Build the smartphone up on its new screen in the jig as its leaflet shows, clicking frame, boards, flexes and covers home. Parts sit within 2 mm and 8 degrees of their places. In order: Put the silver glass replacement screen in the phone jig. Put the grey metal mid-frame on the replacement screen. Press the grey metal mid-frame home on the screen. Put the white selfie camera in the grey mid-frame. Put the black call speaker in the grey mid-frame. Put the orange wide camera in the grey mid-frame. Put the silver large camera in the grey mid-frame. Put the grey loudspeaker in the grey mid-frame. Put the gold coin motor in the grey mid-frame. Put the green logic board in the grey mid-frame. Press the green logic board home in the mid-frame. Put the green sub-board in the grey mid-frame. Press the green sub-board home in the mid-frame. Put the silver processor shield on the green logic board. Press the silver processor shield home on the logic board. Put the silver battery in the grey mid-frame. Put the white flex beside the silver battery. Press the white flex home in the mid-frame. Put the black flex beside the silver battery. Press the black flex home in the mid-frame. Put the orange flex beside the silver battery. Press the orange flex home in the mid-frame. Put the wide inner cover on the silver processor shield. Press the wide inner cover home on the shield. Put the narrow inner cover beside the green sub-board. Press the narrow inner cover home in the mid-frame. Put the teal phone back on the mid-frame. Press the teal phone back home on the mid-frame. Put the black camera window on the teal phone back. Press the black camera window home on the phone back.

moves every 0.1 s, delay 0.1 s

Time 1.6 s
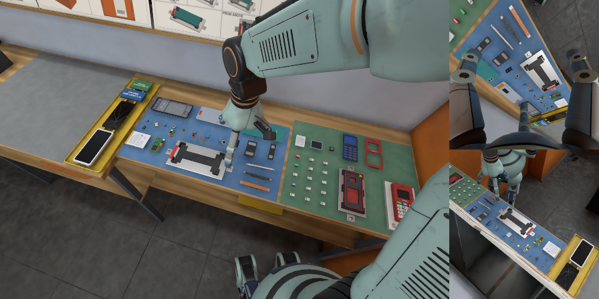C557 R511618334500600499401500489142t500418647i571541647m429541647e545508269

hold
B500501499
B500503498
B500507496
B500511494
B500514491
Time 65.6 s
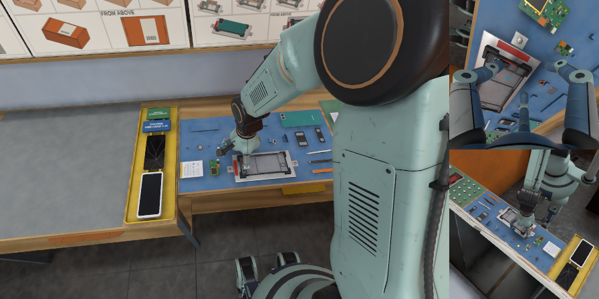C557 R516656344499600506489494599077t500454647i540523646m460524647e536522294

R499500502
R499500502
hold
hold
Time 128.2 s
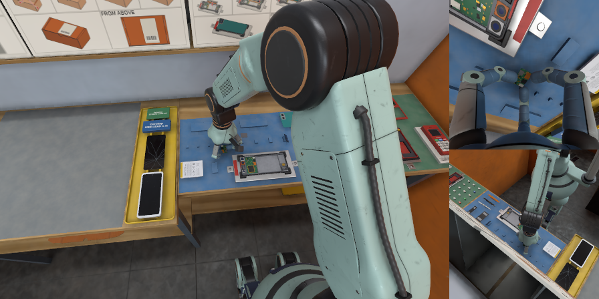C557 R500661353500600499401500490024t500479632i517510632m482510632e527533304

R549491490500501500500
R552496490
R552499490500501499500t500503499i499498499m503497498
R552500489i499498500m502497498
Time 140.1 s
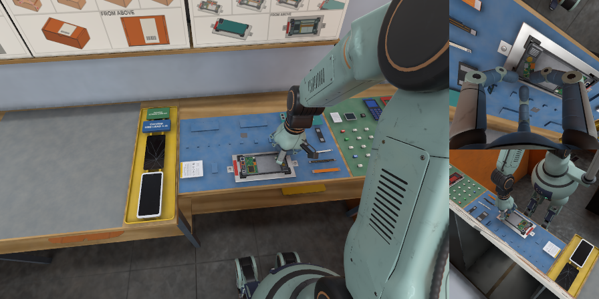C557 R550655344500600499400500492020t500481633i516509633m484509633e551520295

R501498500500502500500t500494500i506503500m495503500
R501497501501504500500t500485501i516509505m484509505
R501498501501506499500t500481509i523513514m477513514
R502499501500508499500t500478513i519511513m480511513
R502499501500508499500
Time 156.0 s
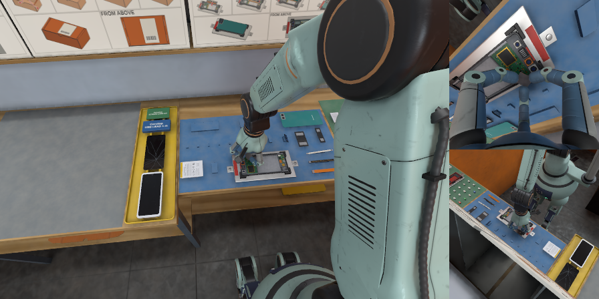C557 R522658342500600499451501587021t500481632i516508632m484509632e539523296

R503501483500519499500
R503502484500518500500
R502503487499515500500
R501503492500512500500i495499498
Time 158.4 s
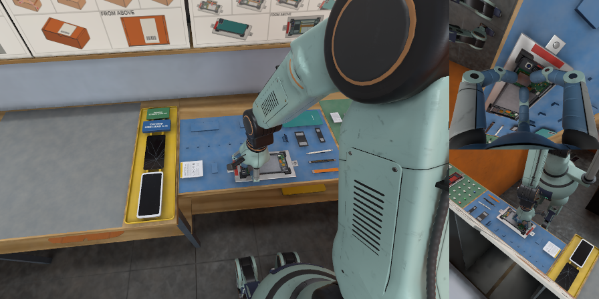C557 R523660333500600499487501599026t500479631i518510632m481510632e539521294

hold
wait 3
R500499500
R500497500
R503496499i501501500
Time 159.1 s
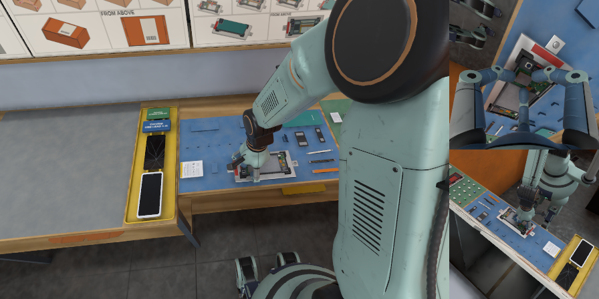C557 R523660333500600499487501599030t500476632i520511632m480511632e539521294

R506495497t500500501m500501500
R512496495
R516497493500501500500
R511499495
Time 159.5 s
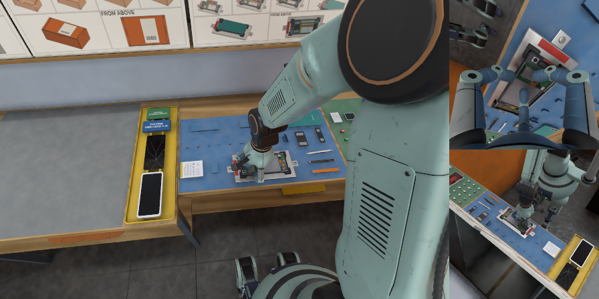C557 R527658331500600499487501599031t500476632i520512632m480512632e540519292

R504500498
hold
hold
R500503500
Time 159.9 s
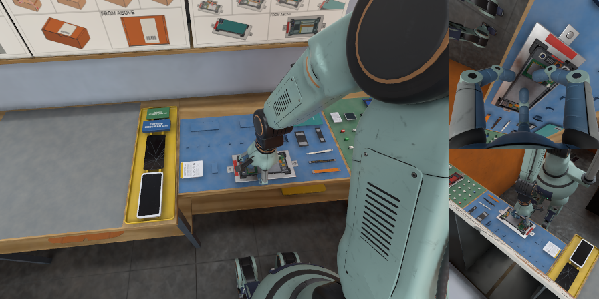C557 R529658330500600499488501599031t500476632i521512632m480512632e542519291

R500506500
R500507501
R500507501
R500508500
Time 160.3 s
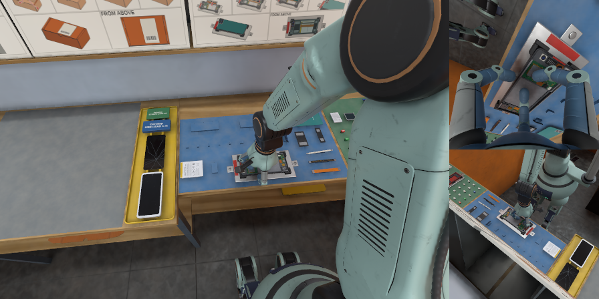C557 R529661331500600499488501599031t500476632i520511632m480512632e541520293

R500509499
R501510499i501502503
R501510499i502502505
Ri502503506
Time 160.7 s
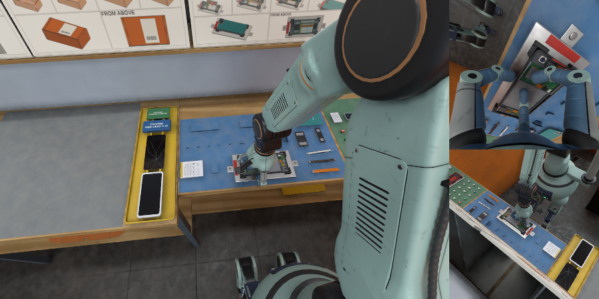C557 R529662331499600500488500599030t500476633i520510628m480511631e541521294

R502508498i503503508m500501502
R502501498i503504509
R502494498m499501502
R501491499i504504508
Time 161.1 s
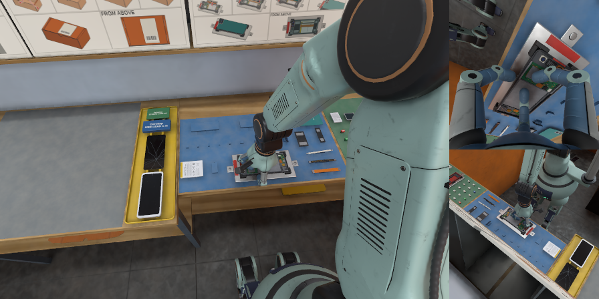C557 R529661331499600500488500599031t500476633i520511630m479512633e541520294

R500488500
R500484500i500499498m500500499
R500482500i498498496
R500489500i498498496
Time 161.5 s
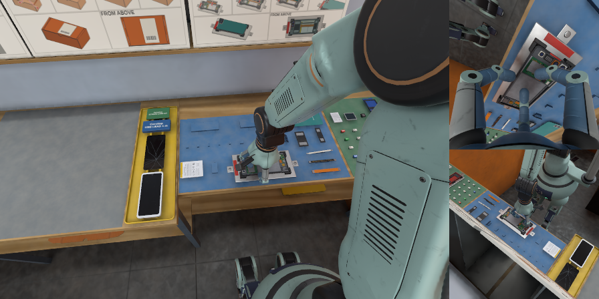C557 R529655330500600499488501599034t500476633i522514636m479512633e542518289

hold
hold
R500500500m500500501
Rt500493506i506503505m494503506
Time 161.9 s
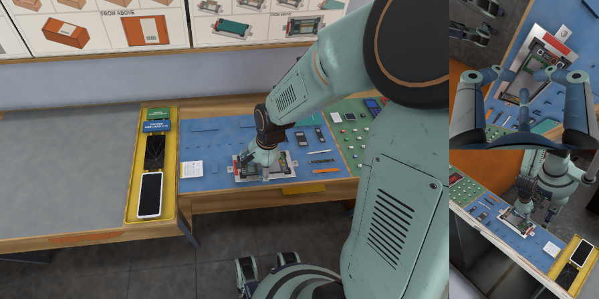C557 R529653330500600499488501599032t500476633i521512633m479512632e543516287

Rt500478514i521512514m479512515
Rt500455515i534520515m466519515
Rt500455508i539523508m461523508
Rt500468500i529516501m471517501
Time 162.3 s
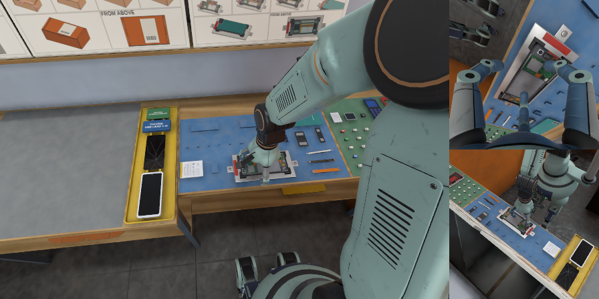C557 R529653330500600499488501599093t500444649i546527648m454527648e543516287

Rt500483497i519510497m482511497
hold
Rm496502499
Rt500503501i496498500m503498500
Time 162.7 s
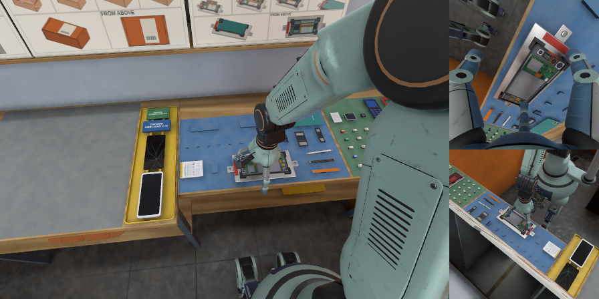C557 R529653330500600499488501599142t500419647i570540647m430541647e543516287

R495500501500502500500t500517500i489494500m510494500
R489500501500504500500t500514500m510494500
R480500501500506500500t500509499i491495499m509495499
R471500501500508500500t500504500i490495500m509495500
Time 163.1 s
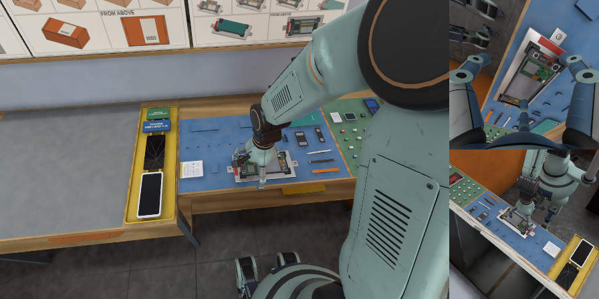C557 R527653331500600499491501600124t500432647i561535647m438536647e542516288

R466500502500509501500t500503500i490494500m510494500
R464500502500509501500t500504500i489494500m510494500
R463500502500509500500t500506500i490494500m510494500
R463500502500509500500t500508500i496498500m504498500
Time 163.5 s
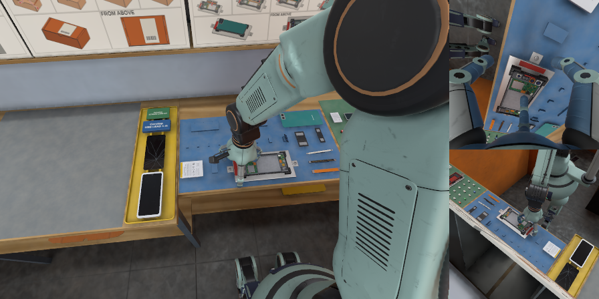C557 R511653331500600499505501600101t500437647i548528647m451528647e536518289

R464500502500509501500t500509500i497498500m504498500
R463500502500509501500t500508500m503498500
R463500502500509501500t500503500i489494499m510494499
R464500502500509501500t500499500i499499500m501499500
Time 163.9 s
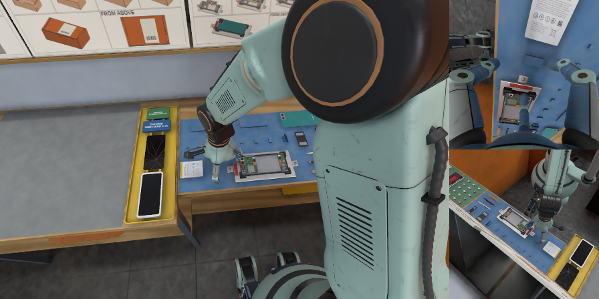C557 R495653332500600499519501598087t500448647i544525647m456526647e529521290

R463499502500509501500t500502500i496497500m504497500
R464500502500509500500i504502500m496502500
R467501502500509500500i503502500
R472503501500509501500m497502500
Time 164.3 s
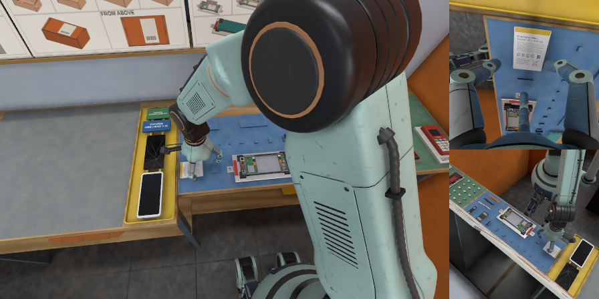C557 R481653333500600499531501595080t500449647i540523646m459523647e521525291

R482505501500506501500
R491507500500503501500
R497505500
R499502500500501500500
